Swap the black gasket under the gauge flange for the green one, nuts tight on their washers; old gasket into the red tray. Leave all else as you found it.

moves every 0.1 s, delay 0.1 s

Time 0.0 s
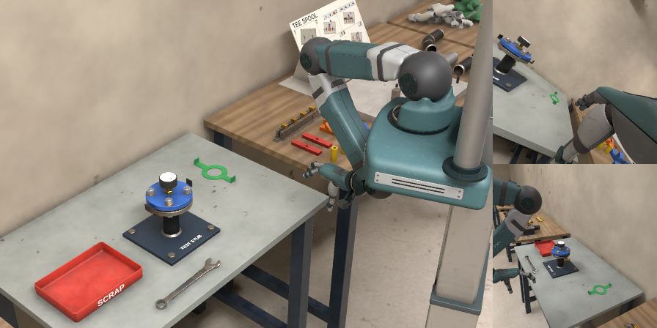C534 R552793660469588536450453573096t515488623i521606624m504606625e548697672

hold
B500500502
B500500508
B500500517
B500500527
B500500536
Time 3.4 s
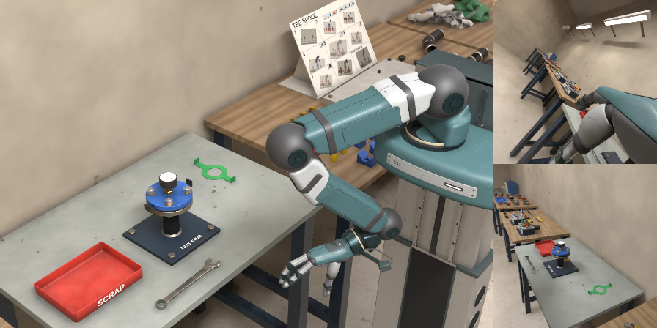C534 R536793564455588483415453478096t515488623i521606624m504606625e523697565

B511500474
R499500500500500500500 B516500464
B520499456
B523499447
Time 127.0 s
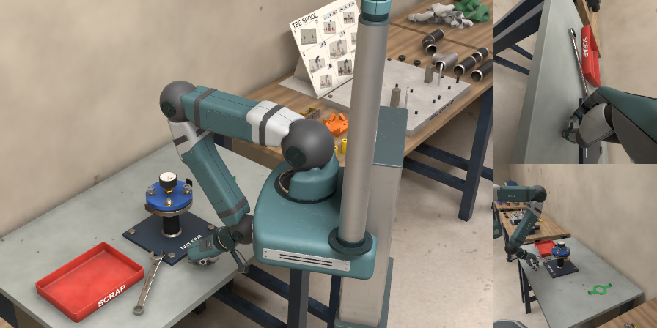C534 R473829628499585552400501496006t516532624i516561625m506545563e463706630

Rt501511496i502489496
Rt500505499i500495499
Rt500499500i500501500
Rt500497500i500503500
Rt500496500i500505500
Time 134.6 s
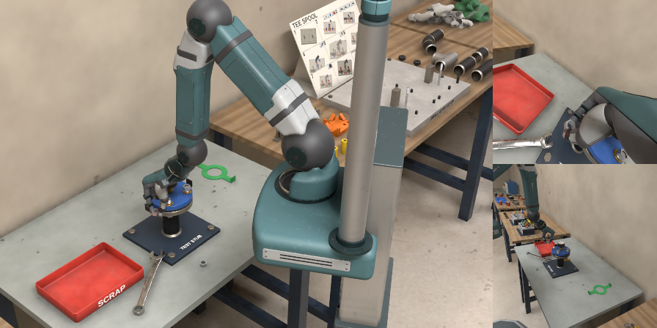C534 R443792632494599488425504566006t515531624i516560625m507545563e480652617

R504562478500497503500
R504558481500497503500
R504552484
R503540490500499501500
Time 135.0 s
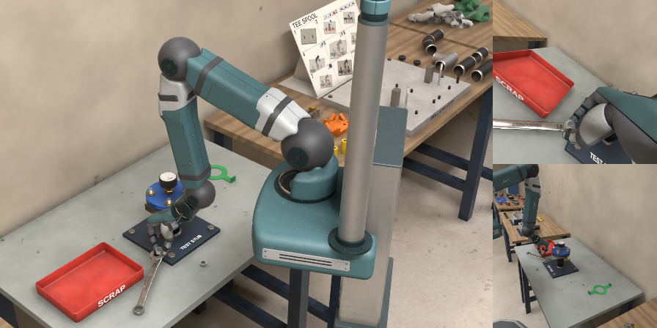C534 R445816623491599487422501563006t515531624i516560625m507545563e464677620

R501528494500499501500
R501515497
hold
hold
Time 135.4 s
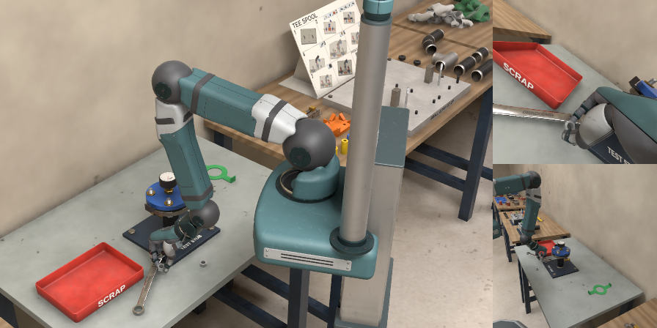C534 R445825621487598488422497562007t515529625i516558624m507545563e460689620

hold
R499501500500500500500
hold
hold
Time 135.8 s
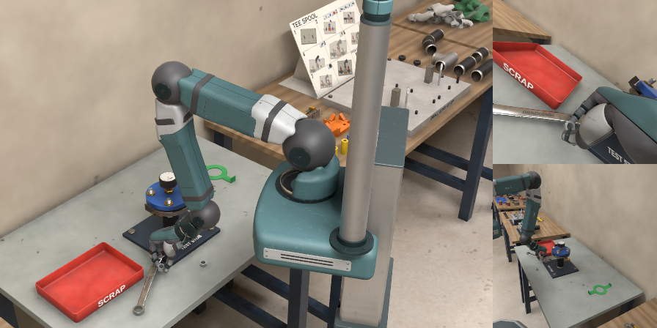C534 R445825621486598489422496562007t515529625i516558625m507545563e460689620

hold
hold
hold
R500500500500500500500
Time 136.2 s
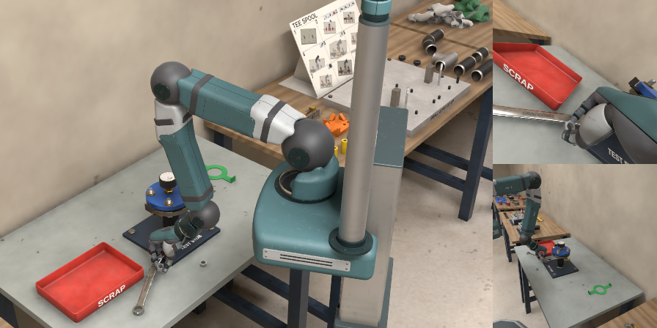C534 R444825621486598489422496562007t515529625i516558625m507545563e460689620

hold
hold
hold
R500500500500500500500
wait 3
Rt501511497i501491497
Rt500503499i500497499
Rt500499500i500501500
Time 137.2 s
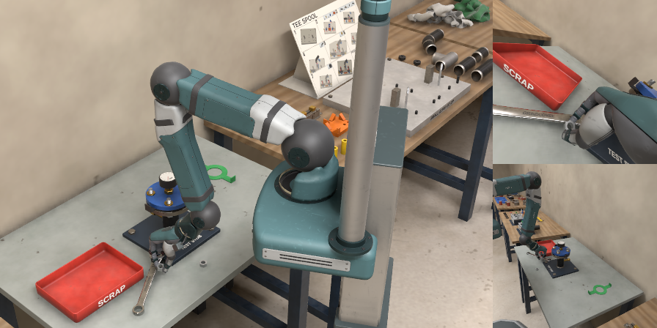C534 R444825621485598489422495562007t515529625i516558625m507545563e460689620

Rt500497500i500503500
Rt500495500i499507500m500500501
Rt500495499i499510500m500499505
Rt501498500i499511501m500499504
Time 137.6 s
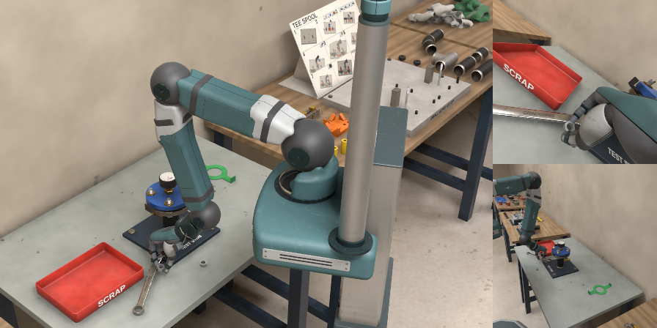C534 R445825621486598489422495562011t514526625i516560625m507545563e460689620

Rt501501500i500510501m499499507
R500500500499500499500m499500505
R501498499498500496500i499505500m500500505
R502491498i499503500m500500502
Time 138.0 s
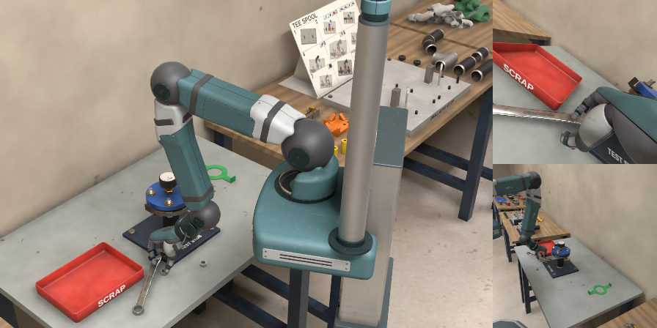C534 R445825621486598489422496562017t515524625i516570625m506543570e460689620

R501471500499500498500i499500500m500500502
R501452501500500499500i500496500m500500502
R500438503
R501434503500500499500i500496500
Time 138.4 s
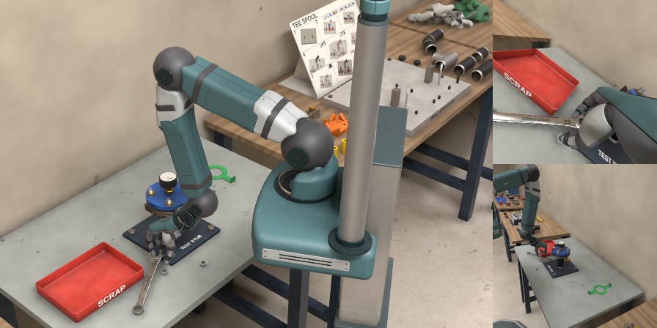C534 R445815621489599487422500562018t515525625i515572625m506543573e463676618

R500432504i500498500
R500432506501500499500
R500435513502500498500
R500441524502500496500
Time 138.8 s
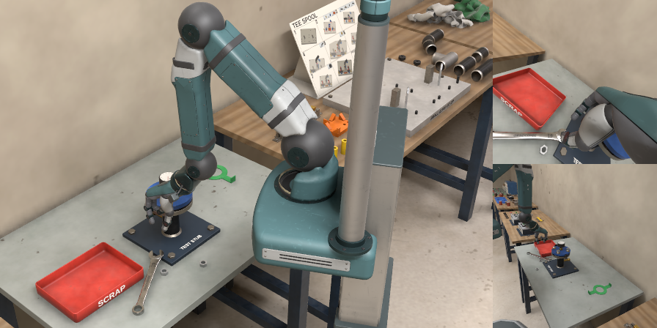C534 R445787622490599488422500562016t515525625i515569625m506543574e481648611

R500456542503501493500
R501473557504501491500
R501488566505500490500
R502498569505498489500
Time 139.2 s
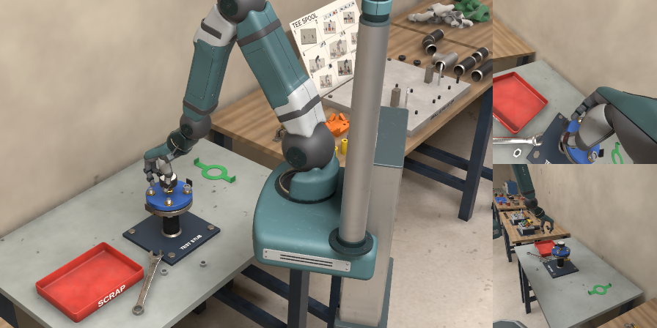C534 R446768637499600493423504563016t515525625i515569625m506543574e499634607

R503507569504497489500
R503516565503497490500
R503530553502497492500
R503540539502497495500
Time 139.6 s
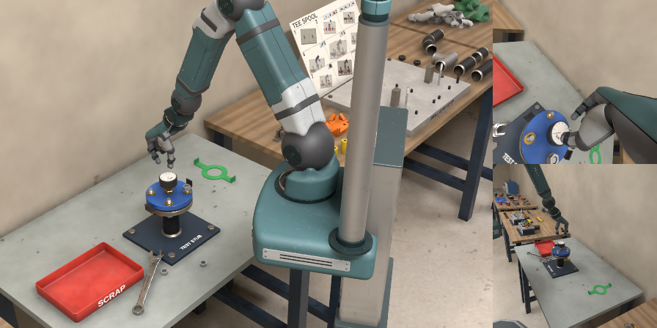C534 R447770664514599498422512561016t515525625i515569625m506543574e498639619

R502537522
R501527510501499499500
R502514503
R501506501
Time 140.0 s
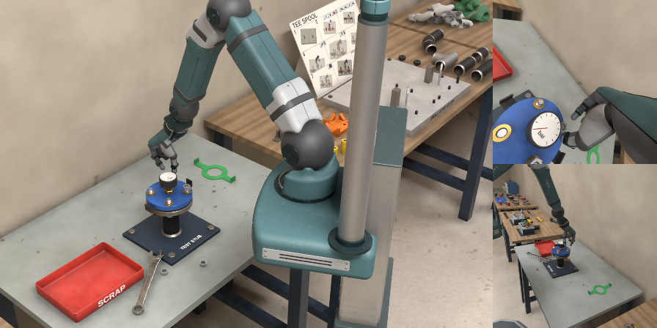C534 R448784675519598499421516559016t515525625i515569625m506543574e492650630

hold
hold
hold
R500505500
R500510499
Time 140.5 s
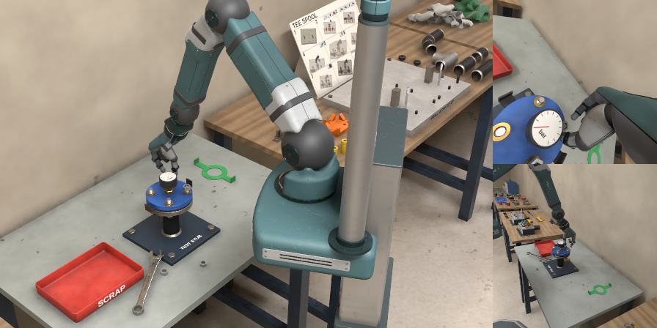C534 R448785675519598500421516559016t515525625i515569625m506543574e491651630

R500513499
R500512500
R500507500
hold
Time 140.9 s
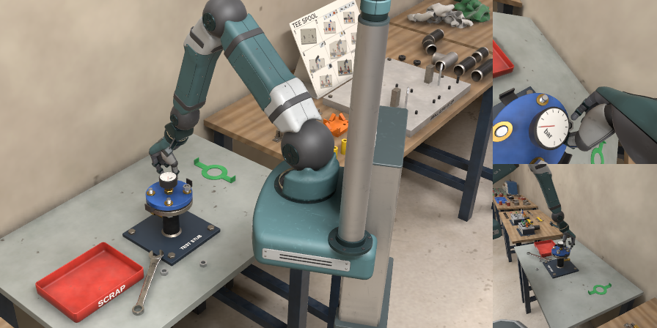C534 R448790675519598500421516559016t515525625i515569625m506543574e490654632

hold
R500500500
Rt500505500i500495500
hold
Rt500505500i500495500
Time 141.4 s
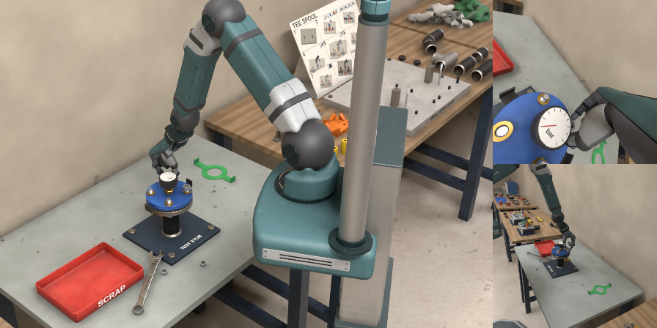C534 R448790675519598500421516559015t515526625i515568625m506543574e489655633

Rt500505500i501494500
Rt500504500i501495500
Rt500502500
Rt500505498i500495498
